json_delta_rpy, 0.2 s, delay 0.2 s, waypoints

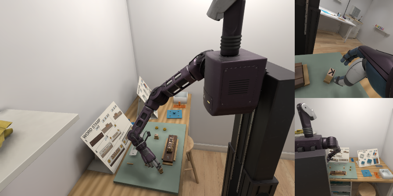R 361 -42 89, -34 1 -94, -43 89 17, 40, tips 12 13 105, 20 66 106, 5 66 105, -8 34 56, -18 33 50. Base. Camera 324 617 835, 6 -89 -45, -99 -1 -11

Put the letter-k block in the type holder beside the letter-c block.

{"arm": {"position": {"x": -6.7, "y": -3.8, "z": -15.3}, "grip": 0.50, "thumb": {"thumb_x": -0.1, "thumb_y": 0.2, "thumb_z": 0.0}, "middle": {"middle_x": 0.0, "middle_y": 0.1, "middle_z": 0.0}, "ring": {"ring_x": 0.0, "ring_y": 0.0, "ring_z": -0.1}, "little": {"little_x": 0.2, "little_y": 0.0, "little_z": 0.1}}, "base": {"forward": 0.0, "left": 0.4, "turn_left": 0.1}}
